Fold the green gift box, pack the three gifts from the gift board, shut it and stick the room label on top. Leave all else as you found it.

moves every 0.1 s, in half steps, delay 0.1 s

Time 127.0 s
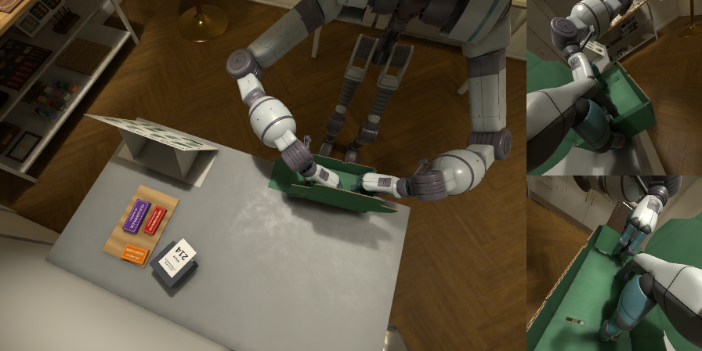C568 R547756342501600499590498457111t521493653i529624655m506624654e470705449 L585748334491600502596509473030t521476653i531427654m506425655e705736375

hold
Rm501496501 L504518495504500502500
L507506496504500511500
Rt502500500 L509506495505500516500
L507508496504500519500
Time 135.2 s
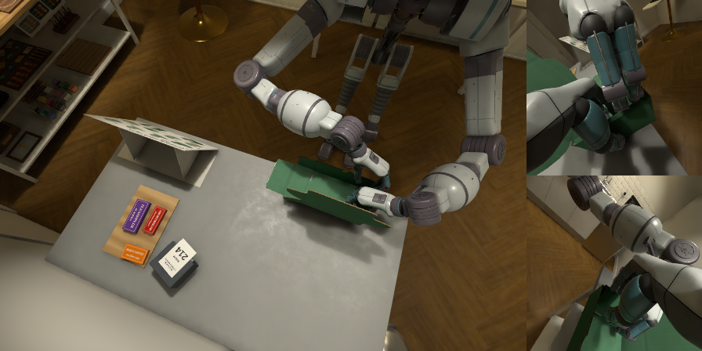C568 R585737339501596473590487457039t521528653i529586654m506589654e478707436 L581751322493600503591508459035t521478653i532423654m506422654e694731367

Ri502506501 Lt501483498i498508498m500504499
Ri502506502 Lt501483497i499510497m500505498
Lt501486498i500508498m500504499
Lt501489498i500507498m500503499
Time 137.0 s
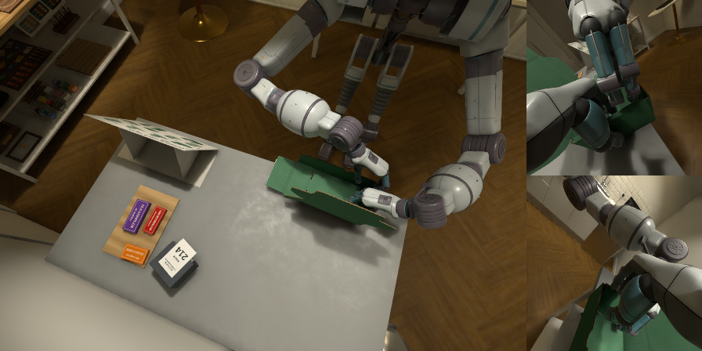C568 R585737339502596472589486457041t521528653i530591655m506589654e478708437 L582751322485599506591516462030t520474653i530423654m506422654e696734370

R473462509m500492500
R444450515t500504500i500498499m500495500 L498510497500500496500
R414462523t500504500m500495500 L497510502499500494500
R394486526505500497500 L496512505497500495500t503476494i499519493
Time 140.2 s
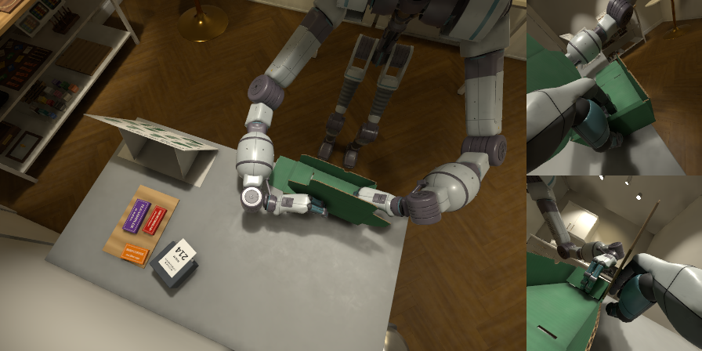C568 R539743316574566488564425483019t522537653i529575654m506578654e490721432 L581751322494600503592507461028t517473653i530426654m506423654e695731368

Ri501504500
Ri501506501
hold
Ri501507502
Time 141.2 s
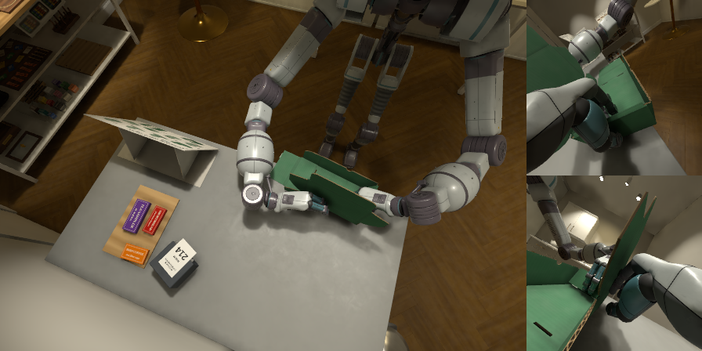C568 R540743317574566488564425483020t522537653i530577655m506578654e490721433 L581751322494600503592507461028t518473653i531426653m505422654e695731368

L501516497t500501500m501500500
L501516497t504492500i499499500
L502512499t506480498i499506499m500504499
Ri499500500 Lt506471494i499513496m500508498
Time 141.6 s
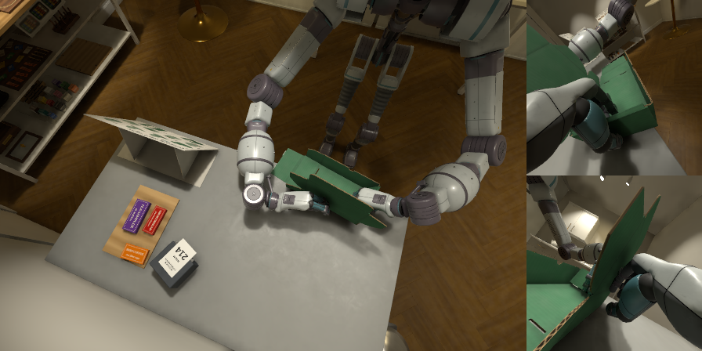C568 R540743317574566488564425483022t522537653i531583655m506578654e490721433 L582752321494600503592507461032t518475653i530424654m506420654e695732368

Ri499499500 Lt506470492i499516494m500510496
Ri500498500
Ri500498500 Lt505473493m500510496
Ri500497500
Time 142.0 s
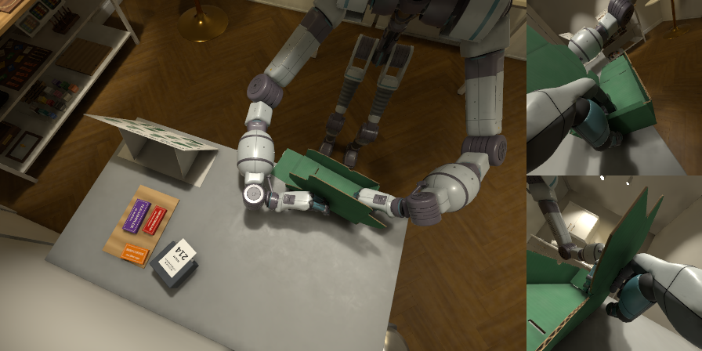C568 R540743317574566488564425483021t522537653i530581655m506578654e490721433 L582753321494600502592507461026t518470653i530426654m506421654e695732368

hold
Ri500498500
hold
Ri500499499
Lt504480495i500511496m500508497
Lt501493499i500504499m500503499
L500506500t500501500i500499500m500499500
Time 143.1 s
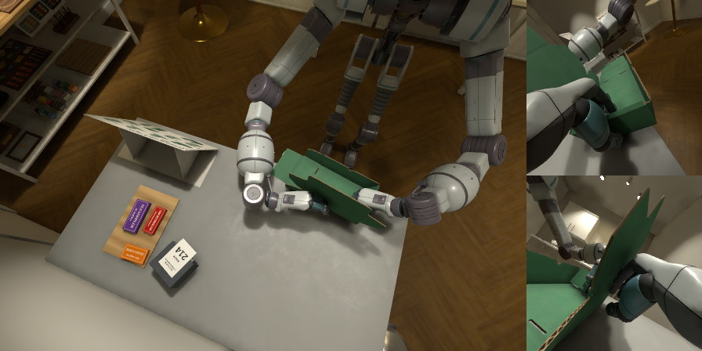C568 R540743317574566488564425483020t522537653i530578654m506578654e490721433 L582753321494600503592507461029t519471653i530424654m506419654e695732368

Lt504471492i500517494m501510496
hold
hold
Li499516494
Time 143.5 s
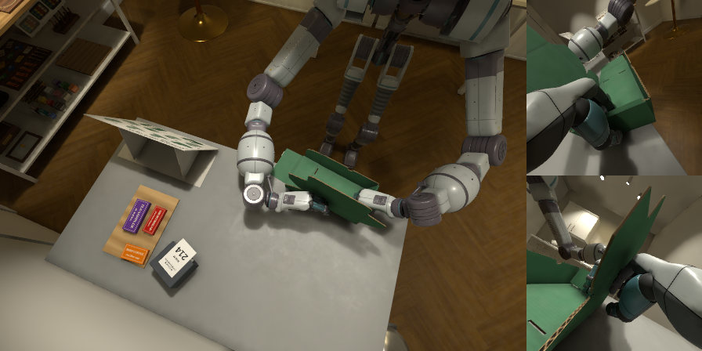C568 R540743317574566488564425483020t522537653i530578654m506578654e490721433 L582753321494600503592507462024t519467652i530425654m506421654e695732368

hold
hold
R458500504
R417498510
R396498525e472476512
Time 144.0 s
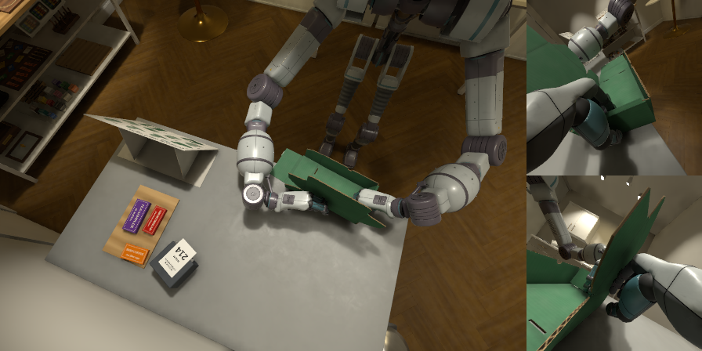C568 R535743318574566488564425483020t522537653i530578654m506578654e489720433 L582753321494600503592507462023t519467652i530425654m506421654e695732368

R402500540501500502500e464478529
R412494548504510511500e446482558
R425490547509518518500e435482583
R431484548509524523500e431474595 Lt503476493
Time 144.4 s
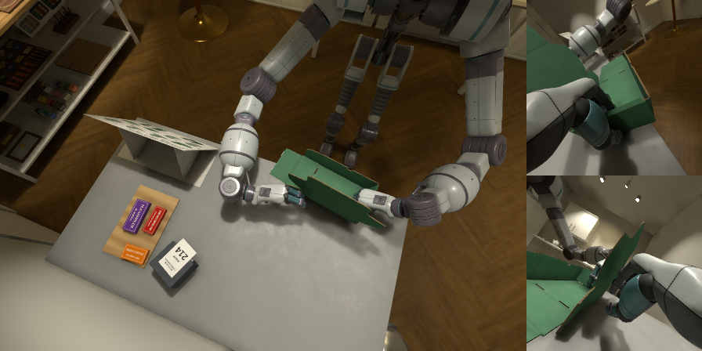C568 R515742326570570486567429478020t522537653i530578654m506578654e478716445 L582753321494600503592507462023t519467652i530425654m506421654e695732368

R432484550510526524500
R436482552510526524500
R445484556512526523500
R469482570508522521500e449458610
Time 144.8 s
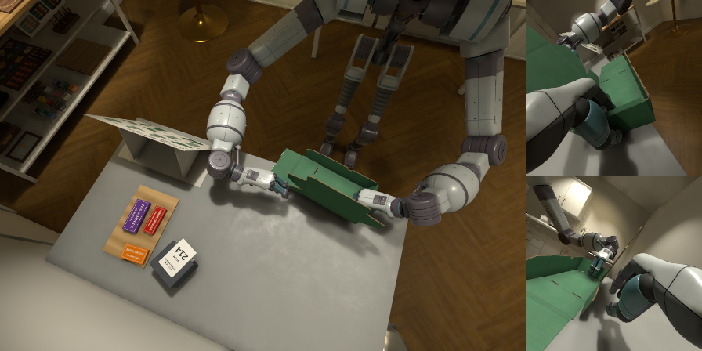C568 R501739336553583480573444460020t522537653i530578654m506578654e466709465 L582753321494600503592507462023t519467652i530425654m506421654e695732368

R499480584503520517500e452454622
R531482591500518516500e460452624
R557482585499516514500e470450609 Lt502482496i500513496m500507498
R580484552505512516500 Lt500494499i500504499m500502499
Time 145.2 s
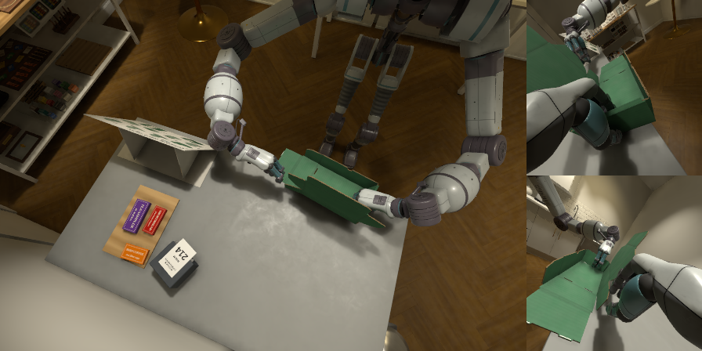C568 R502736353538590476573456448020t522537653i530578654m506578654e457698490 L582753321494600503592507462023t519466652i530425654m506421654e695732368

R598488516511508519500 Lt500501500i500499500m500499500
R606492483515504521500
R606492467517504520500 Lt503494500i500502500m500501500
R606492463518504522500e512498400 Lt503484497i499510497m500505498
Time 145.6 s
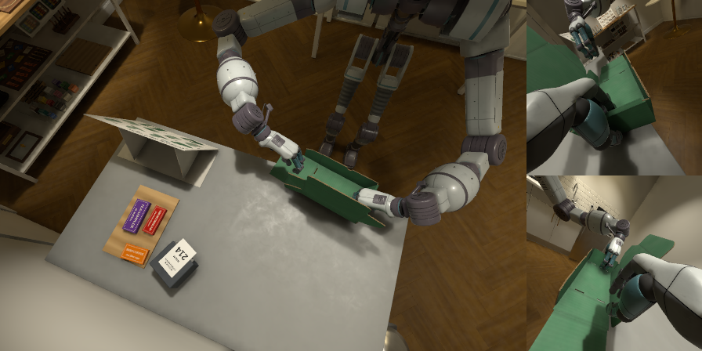C568 R522734356523596482575471441020t522537653i530578654m506578654e456695483 L582753321494600503592507462027t519469653i530423654m506419654e695732368

R605496461518504522500e520498388 Lt504475494i499516495m500509497
R600512461517504520500e528508390 Lt504472492i499517494m500509497
R590534463515506517500e534518401 Li500517494m500509497
R569562468510506513500e535528426
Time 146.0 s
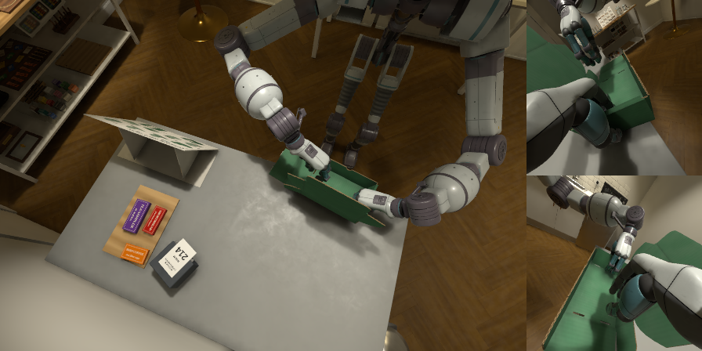C568 R543736349507600495576491436020t522537653i530578654m506578654e462696460 L582754321494600503592507461019t520463652i530425654m506421654e695732368

R550574475505506509500 Lt503477493
R527554486 Li499517494
hold
hold
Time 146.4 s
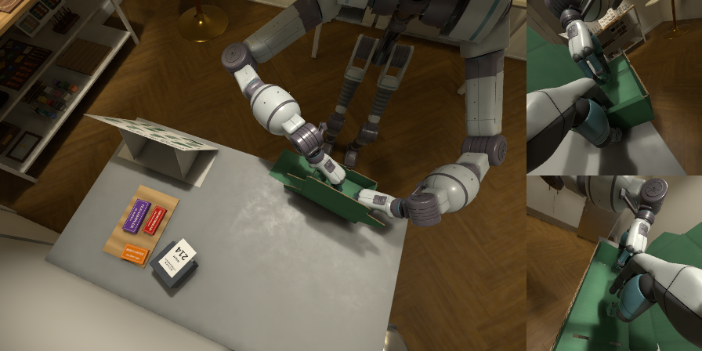C568 R551747344502600499574498433020t522537653i530578654m506578654e466701453 L582754321494600503592507462019t520463653i530426654m506421654e695732368

R498500501500500500500
R500502500
hold
hold
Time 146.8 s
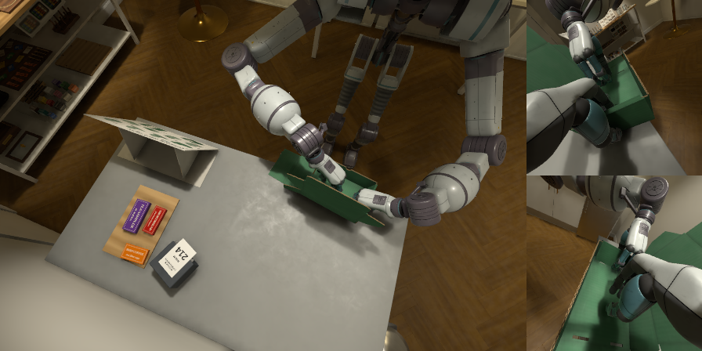C568 R551747344502600499574498433020t522537653i530578654m506578654e466701453 L582754321494600503592507462019t520463653i530426654m506421654e695732368

L500500500
R499500503 Lt502477493
L501498502
hold
L500500500
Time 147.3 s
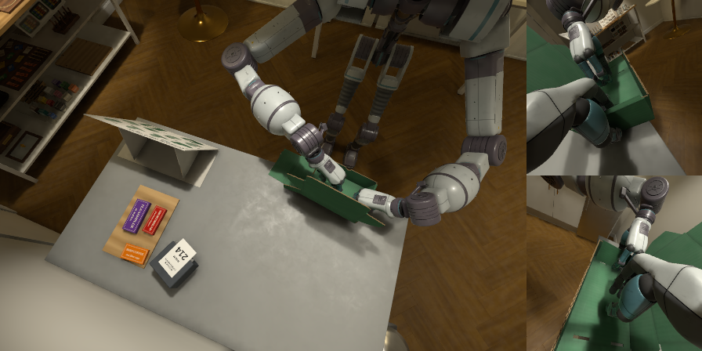C568 R551747345502600499574498433020t522537653i530578654m506578654e466701453 L582753321494600503592507462019t520463653i530426654m506421654e695732368

hold
R499502498500496500500 L500500500500498500500
R496506493500490500500 L500498500500494500500
R496510489500486500500 L500500500500490500500
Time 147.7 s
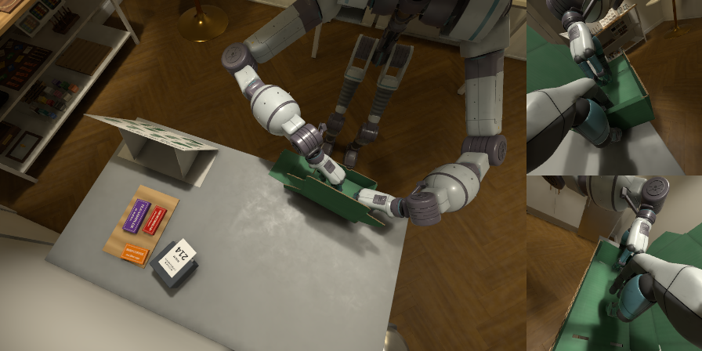C568 R551748344502600499576498435020t522537653i530578654m506578654e467701453 L582753321494600503593507463019t520463653i530426654m506421654e696732369

R496514489500486500500 L502500499500490500500t501477493
R494514490500486500500 L502500499500490500500
R494512490500486500500 L500500500500490500500
R496508493500488500500 L500500500500492500500
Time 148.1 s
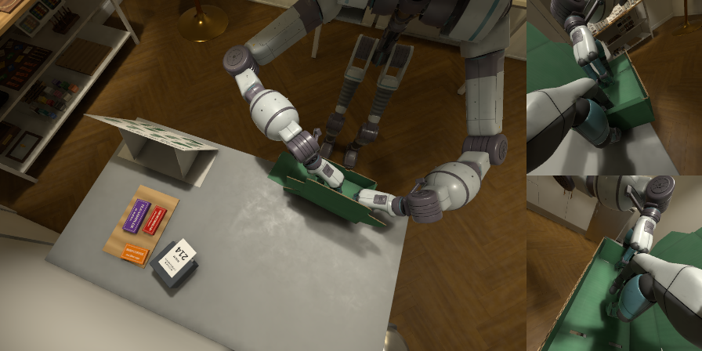C568 R550751342502600499583498444020t522537653i530578654m506578654e468702450 L582753321494600502595506470019t519463652i530426654m506421654e697733370

R498504497
R499510498
R499522498
R500534500
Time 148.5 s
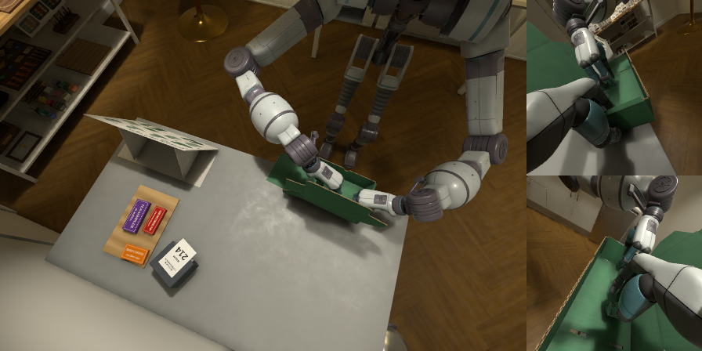C568 R549753341502600499584498446020t522537653i530578654m506578654e469703450 L582753321494600502596506472019t519463652i530426654m506421654e697733370

R500536500
R501528502 L500500500501504502500t501488497i500508497m500505498
R501524502t499500500 L502500499501512502500t500499500i500499500m500501500
L501500497500518500500t500500499m500499500
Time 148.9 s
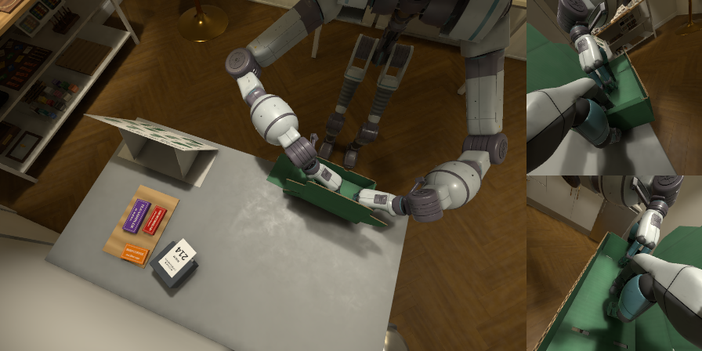C568 R549756341501600499584498446019t521538653i530578654m506578654e469705450 L582753321493600503595507468021t519464653i530425655m506420654e697733370

L500502496500520500500t500500499
L501502495500516500500t500500499i500501500m500499500
Rt499499501 Lm500499500
Li500502499
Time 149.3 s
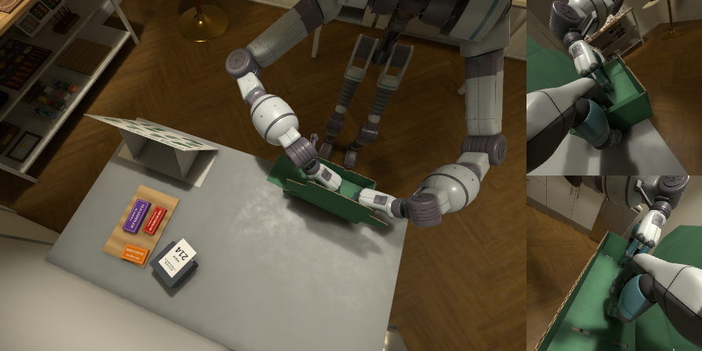C568 R549756341501600500584499446019t522539653i530578654m506578654e470704449 L583753321493600503591507459024t519465652i530422655m506419655e695732368

hold
Lt502499501m500504500
Rt499498501 Lt502498501i500501500m500505500
Lt502497501m500501500
Lt502497500i500504499m500502499
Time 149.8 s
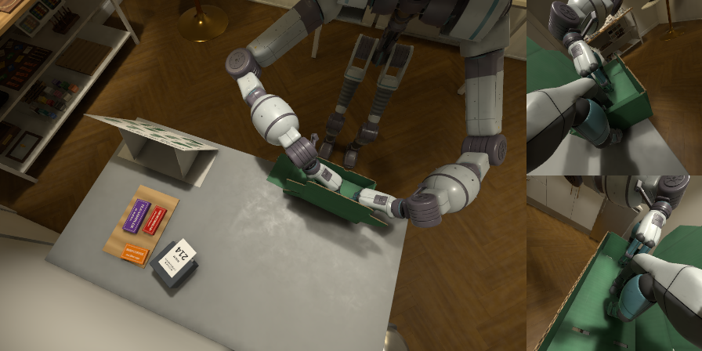C568 R549756341501600500584499446019t522538653i530578654m506578654e470704449 L583753321493600503591507458023t520464653i530421655m506420655e695732368

L501504497t502488497i499510497m500505498
Lt503479493i499517494m501509496
Rt499498501 Lt503476492i499517494m501510496
Lt503477492i500516494m500508497
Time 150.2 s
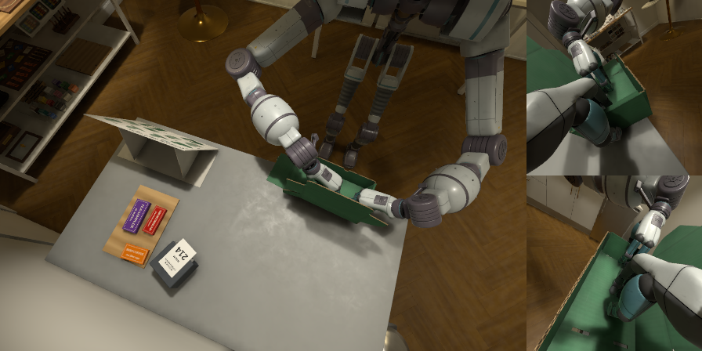C568 R550756341501600500584499446020t522538653i530578654m506578654e470704449 L583754321494600503591507459012t520459652i529427653m506426653e695732368

Li500513495
Lt503479493
hold
hold
Rt498499500 L497498499500504500500t502484495i500510497m500504499
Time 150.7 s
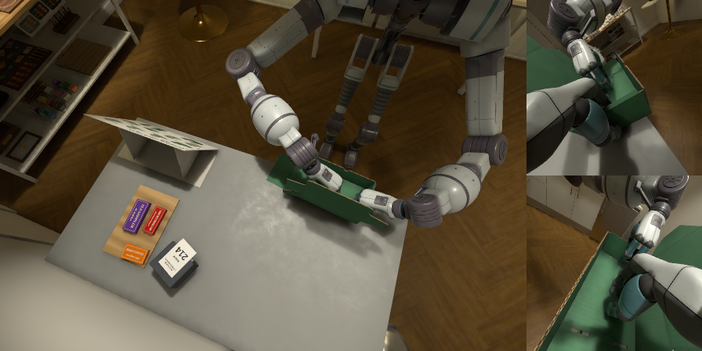C568 R550756341501600500584499446020t522538654i530578654m506578654e470704449 L584754321494600503591507459010t520458651i530428653m506427653e695732368

L499500498499506498500t501495499i500503499m500501500
L502502499499506498500t500501500i500500499m500500499
L503502498501504497500i500500499m500499500
Lt500501500i500500499
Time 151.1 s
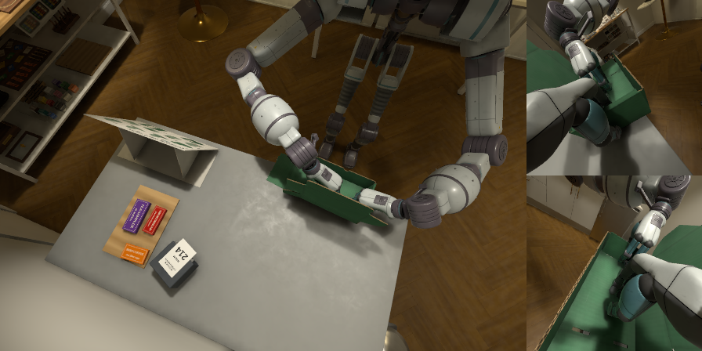C568 R549756341501600500584499446019t522539653i530578654m506578654e470704449 L584754321495600502589505455014t520460652i530425653m505425653e695731367

L501502497500502500500i500501500
Lm500500499
Rt498497500 Lt501500501i500497501m500498501
L502504496t501498501
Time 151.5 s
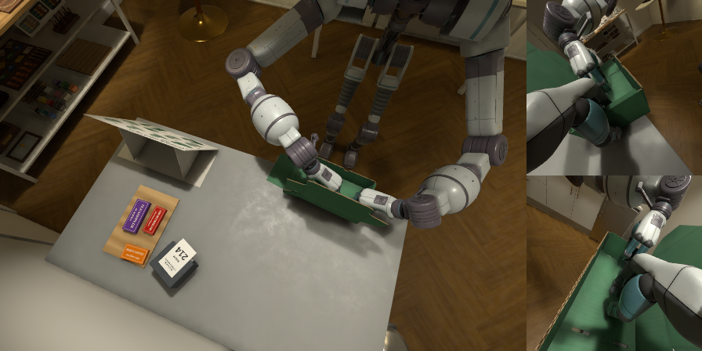C568 R549756341501600500584499446019t521538653i530578654m506578654e470704449 L584754321495600502589505454017t520460652i530423654m505423654e695731367

Rt498497501
Lt501497501i500499500
Lt500496500
Lt500496500
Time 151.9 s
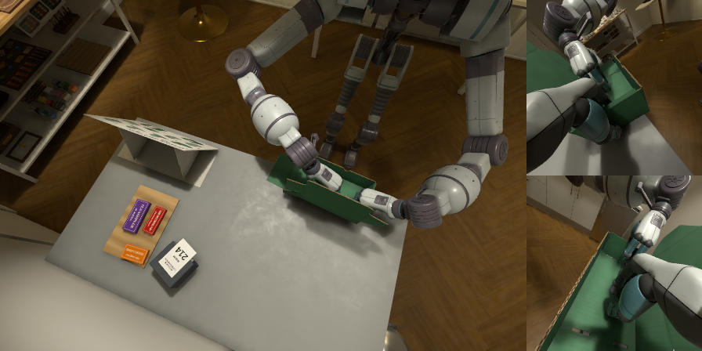C568 R550756341501600500584499446020t521538653i530578654m506578654e470704449 L584754321495600502589505454016t521458653i530421655m505421655e695731367

Lt501496498i500504499m501503499
Lt502486495i499510497m501506497
Lt503477491i499516495m501509496
Lt503476491i499515495m500508497
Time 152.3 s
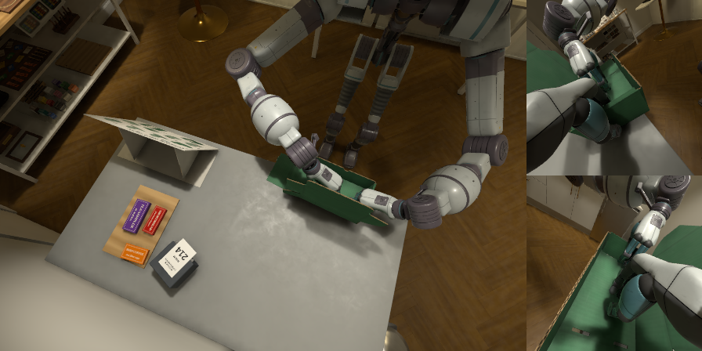C568 R550756341501600500584499446020t521537653i530578654m506578654e470704449 L585754321495600502589505455007t521453652i529427653m506426653e695731367

L496498500502500503500i500511496
L497496499505500509500
L498496497508500514500t503479492
Rt498499501 L498496497507500516500m500505499
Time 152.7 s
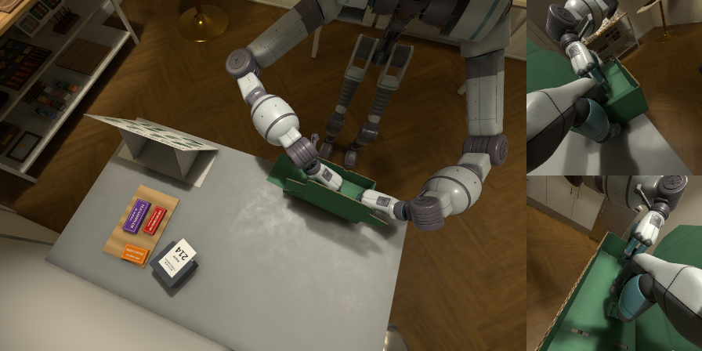C568 R550756341501600500584499446020t521537653i530578654m506578654e470704449 L585754320490599505589511455004t521452652i530428653m506427653e696732369

L498496497507500516500t503479492i500511497
L497496499507500516500i500511496
R498524501 L497496499508500514500
hold
